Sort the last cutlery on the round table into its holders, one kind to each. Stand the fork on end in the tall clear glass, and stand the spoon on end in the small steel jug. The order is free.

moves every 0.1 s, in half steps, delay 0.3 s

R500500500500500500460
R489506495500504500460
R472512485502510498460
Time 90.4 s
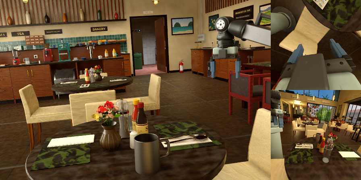C511 R597545520500600500419500559094e612496502

R451520476503516496500
R436528468505520495500
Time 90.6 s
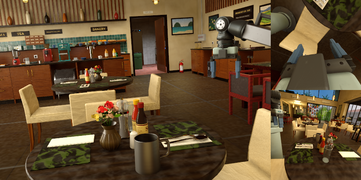C511 R597545520500600500419500559094e612496502

R423534463507526495460
R412540456507530493460
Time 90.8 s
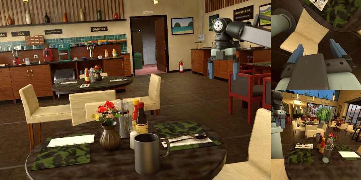C511 R593547518501600501422500562089e610497501

R408542455507532493468
R406542453507532493500
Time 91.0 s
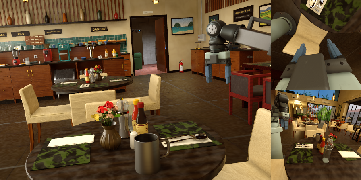C511 R585550514503600503428500569071e603499497

R405544451505532493500
R405546451505532491500
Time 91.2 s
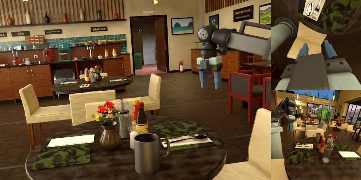C511 R576555509507600505436500577053e593503492

R408546453503530492500
R405550451503532492500
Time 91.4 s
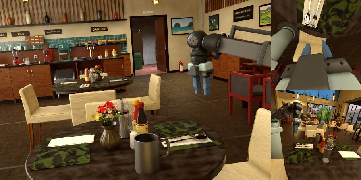C511 R565559504510599507446500584035e582507487

R414554454503530492500
R416562454503528492500
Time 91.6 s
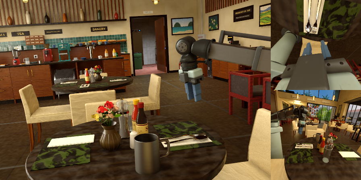C511 R555564499515599507457500590034e570512483

R431562464501524492500
R448564472501518494500
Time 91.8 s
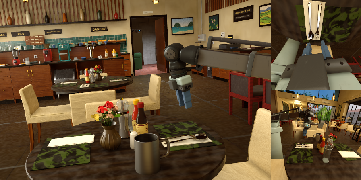C511 R545570494519598507468500595034e558516479

R472556483500512498500
R487548492500506500500
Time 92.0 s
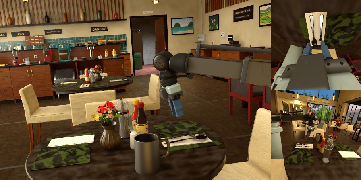C511 R536577489523597506478500597034e548523475

R496532499
hold
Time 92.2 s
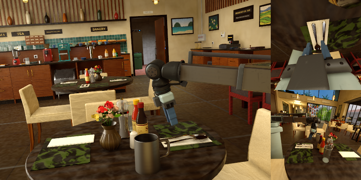C511 R531584486525597505483500599034e540529473

hold
R500502500
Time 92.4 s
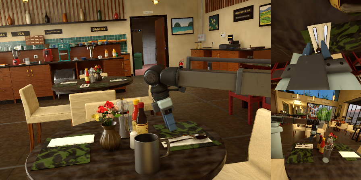C511 R531589486526597504485500599034e538534473

R500518500
R500534502
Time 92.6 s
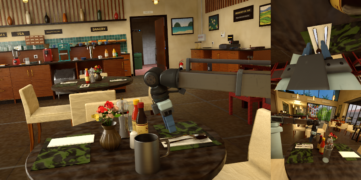C511 R530589486525597504485500599034e538535473

R498546502
R499550504500502500500
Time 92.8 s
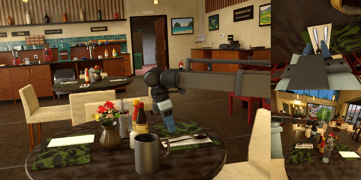C511 R530590486525597504485500599034e538535473

R498542502
R500530502
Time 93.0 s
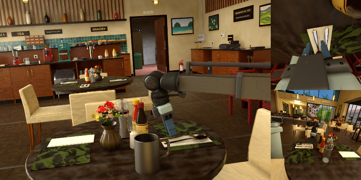C511 R530594486525597504485500599034e538539473

R500516500
hold
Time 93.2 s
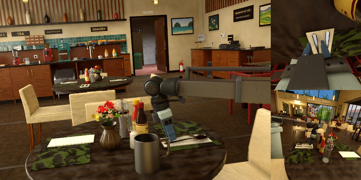C511 R530600487526597504486500599034e538543473

R500500500
hold
